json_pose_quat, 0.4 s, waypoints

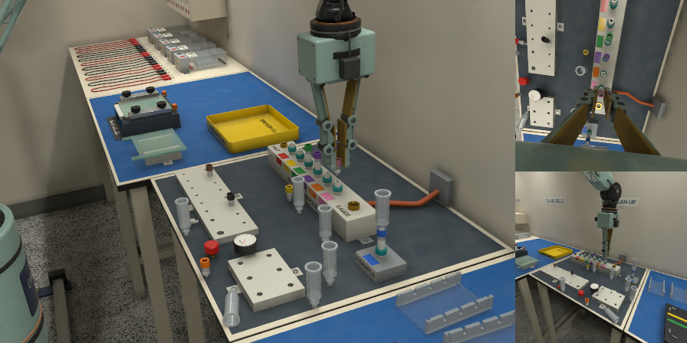R 778 -301 136, 0 0 -100, 100 1 0, 15. Base. Camera 307 -1204 600, 29 85 -44, 93 -35 -7
{"arm": {"position": [0.778, -0.301, 0.136], "rotation": [0.000, -0.705, -0.709, -0.001], "gripper": 0.015}, "base": [0.000, 0.000, 0.000]}

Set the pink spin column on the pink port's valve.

{"arm": {"position": [0.779, -0.301, 0.133], "rotation": [-0.001, -0.705, -0.709, -0.001], "gripper": 0.011}}
